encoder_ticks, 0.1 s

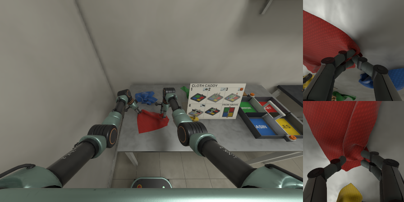R joints 44 -12 41 -3 -89 9, 601 -96 846, -8 9 -99, 100 1 -8, 32, tips 0 -25 146, 12 24 147, -12 24 147. L joints 42 -5 42 16 -78 -144, 638 105 840, 8 -34 -94, 82 55 -13, 0, tips 0 5 145, 12 -5 148, -12 -6 145. Torso joints 792. Base. Head 0 49. Camera 134 0 1551, 66 0 -75, 0 -100 0
2549,1910,2509,2012,1035,2148,32,0,-25,146,12,24,147,-12,24,147,2522,1988,2530,2231,1157,407,0,0,5,145,12,-5,148,-12,-6,145,792,0,0,2048,2048,2601

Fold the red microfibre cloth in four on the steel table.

2544,1912,2507,2018,1048,2146,31,0,-25,146,12,24,147,-12,23,147,2523,1988,2529,2231,1158,407,0,0,-15,134,12,15,137,-12,9,138,792,0,0,2048,2048,2602
